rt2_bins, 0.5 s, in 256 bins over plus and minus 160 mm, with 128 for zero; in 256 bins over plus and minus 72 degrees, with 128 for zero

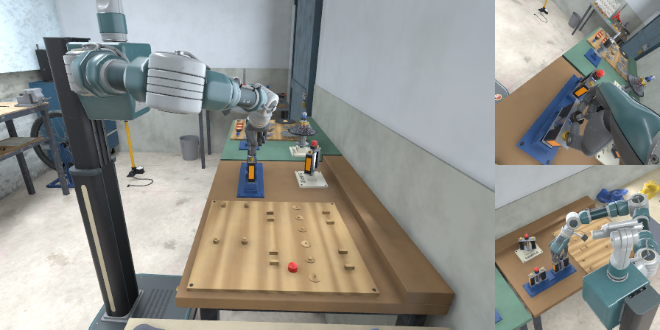R 455 8 115, 1 -1 -100, -17 99 -1, 10, tips 17 28 106, 18 63 108, 7 43 74, -10 40 66, -22 39 60. Base. Camera 498 -869 440, -6 92 -38, 100 7 1

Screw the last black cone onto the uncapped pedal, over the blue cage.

0 128 127 128 128 128 69 255 128 132 127 129 124 126 128 128 124 128 128 124 128 128 125 128 128 128
